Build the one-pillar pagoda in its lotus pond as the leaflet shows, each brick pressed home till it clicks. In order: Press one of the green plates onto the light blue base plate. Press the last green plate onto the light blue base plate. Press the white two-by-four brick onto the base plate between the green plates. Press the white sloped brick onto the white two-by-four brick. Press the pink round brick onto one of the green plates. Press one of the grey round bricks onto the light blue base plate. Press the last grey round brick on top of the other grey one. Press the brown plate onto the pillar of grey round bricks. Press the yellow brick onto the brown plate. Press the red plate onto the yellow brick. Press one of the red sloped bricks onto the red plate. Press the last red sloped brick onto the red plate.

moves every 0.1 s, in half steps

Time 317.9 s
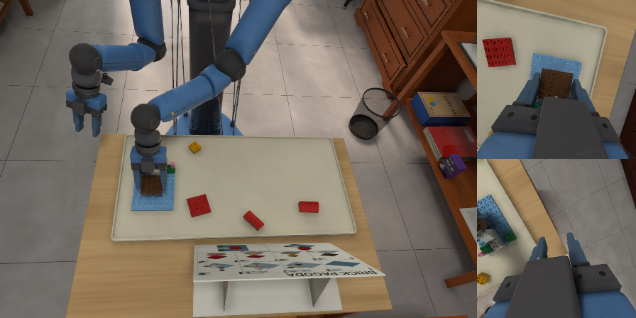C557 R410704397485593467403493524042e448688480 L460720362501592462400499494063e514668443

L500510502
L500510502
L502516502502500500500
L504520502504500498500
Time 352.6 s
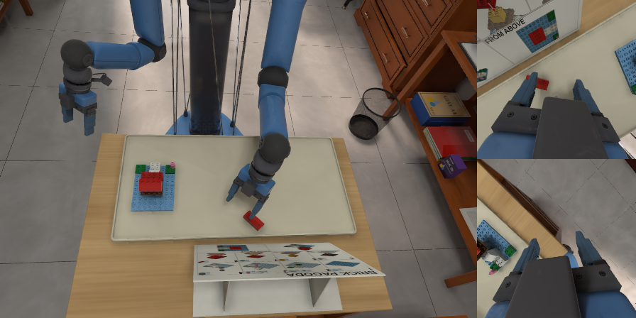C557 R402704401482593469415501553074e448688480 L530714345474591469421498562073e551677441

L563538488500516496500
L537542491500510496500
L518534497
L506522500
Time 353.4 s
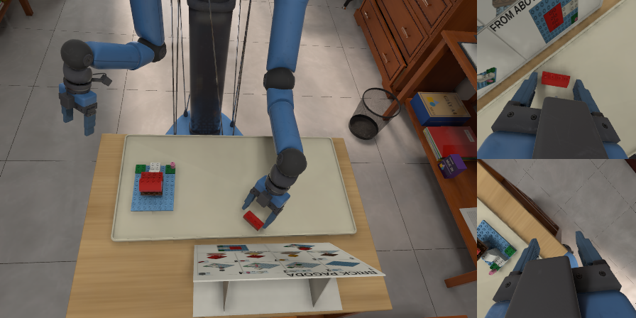C557 R402704401482593469415501553074e448688480 L540724343473592471427500568073e554676440

hold
hold
L500518500
L500536502
L500538502
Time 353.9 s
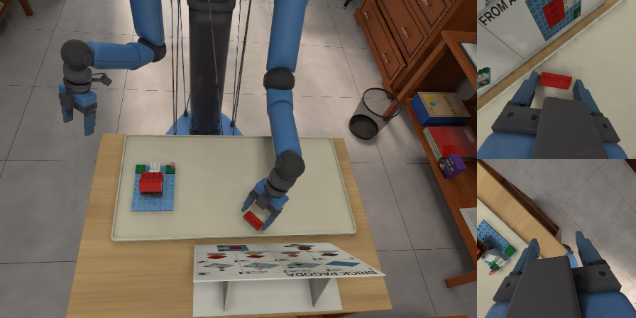C557 R402704401482593469415501553074e448688480 L540729343473592472427500568073e554677440

L500530500
L500516500
hold
hold
L500498502500500500460
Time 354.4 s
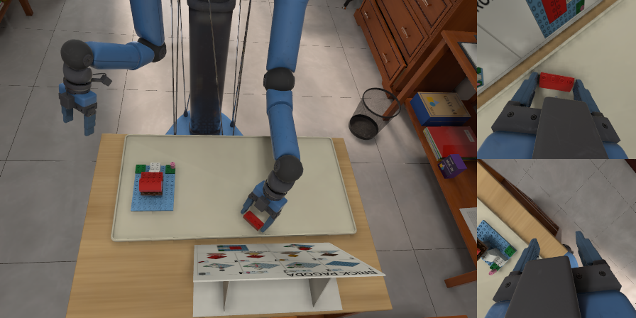C557 R402704401482593469415501553074e448688480 L540732343473592471427500568073e554677440

L500498500500500500460
L500500500500500500460
hold
L500500500500500500460
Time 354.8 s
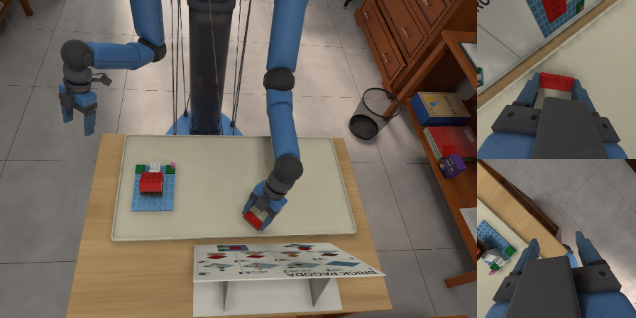C557 R402704401482593469415501553074e448688480 L540732343473592471427500568063e554677440

L500500500500500500490
L500496500500500500490
L498474500500500500490
L492448503500498500500
L471436512502490500500
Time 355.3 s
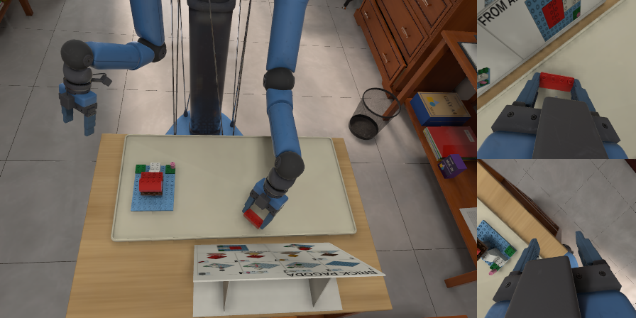C557 R402704401482593469415501553074e448688480 L539726343474592471427500568063e554677440

L445434520504484498500
L425446523504480498500
L414462528504478500500
L410474530504476500500
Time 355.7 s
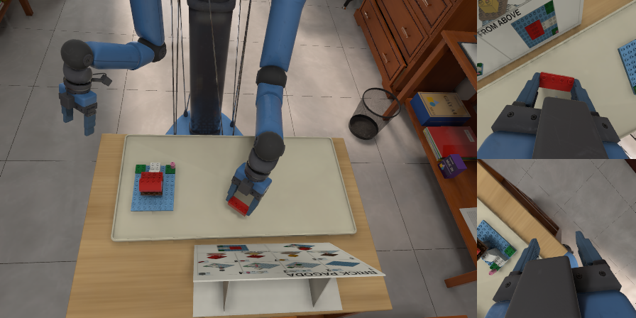C557 R402704401482593469415501553074e448688480 L526715348479593470418500558063e547678443

L410476530504474498500
L410476530504472500500
L410476528502470500500
L410476528500470500500
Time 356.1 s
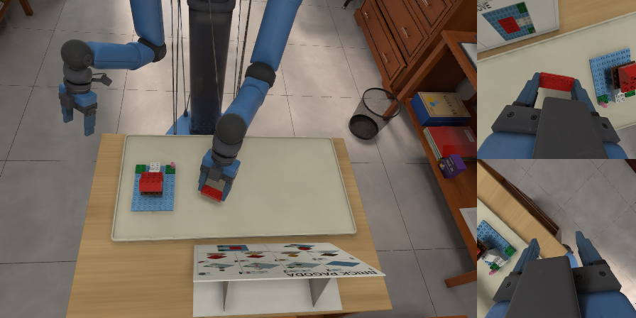C557 R402704401482593469415501553074e448688480 L503709355487594468407500537063e538678445

L408476528498472500500
L408476530498472500500
L410474530498472500500
L414476528498474500500
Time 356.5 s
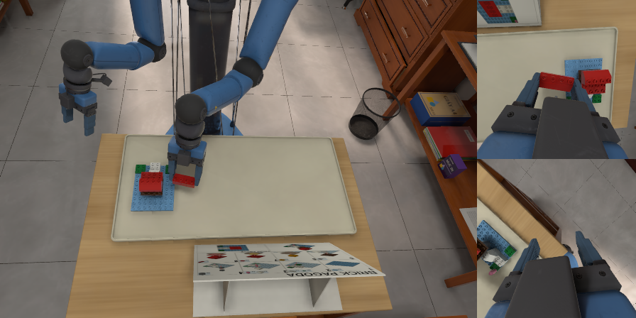C557 R402704401482593469415501553074e448688480 L483704362495593465401501515063e528675445

L418480526496478502500
L425486523496482502500
L437494520498486500500
L451504517498490500500
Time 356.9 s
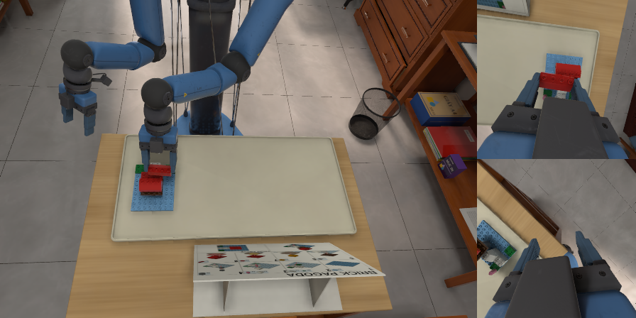C557 R402704401482593469415501553074e448688480 L466701367500593462400501500063e518671445

L461514513498492502500
L474526508498492502500
L486534505
L494536502500498500500
